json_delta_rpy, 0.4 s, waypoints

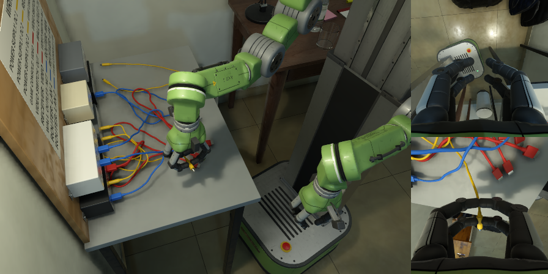R 482 -82 118, 5 0 -100, -100 4 -5, 0, tips 19 -5 130, 18 5 130, -18 10 128, -18 -9 128. L 278 198 51, 0 -1 -100, 94 -35 0, 20, tips 18 18 147, 18 -18 147, -18 -18 147, -18 18 147. Base. Camera 708 364 841, -34 -53 -78, -84 54 0

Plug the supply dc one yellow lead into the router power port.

{"right": {"position": {"x": 51.8, "y": -15.1, "z": 36.9}, "rotation": {"roll": -0.5, "pitch": -4.6, "yaw": -45.8}, "thumb": {"thumb_x": -0.7, "thumb_y": 22.3, "thumb_z": -20.4}, "index": {"index_x": 0.0, "index_y": -34.0, "index_z": -34.9}, "middle": {"middle_x": 0.0, "middle_y": -33.0, "middle_z": -30.0}, "ring": {"ring_x": 0.0, "ring_y": 33.0, "ring_z": -29.4}}, "left": {"position": {"x": 0.1, "y": 0.1, "z": -0.1}, "rotation": {"roll": 0.1, "pitch": 0.0, "yaw": 0.0}, "thumb": {"thumb_x": 0.0, "thumb_y": -0.6, "thumb_z": 0.0}, "index": {"index_x": 0.0, "index_y": -0.7, "index_z": 0.6}, "middle": {"middle_x": 0.0, "middle_y": 0.3, "middle_z": 0.3}, "ring": {"ring_x": 0.0, "ring_y": 0.5, "ring_z": 0.5}}}
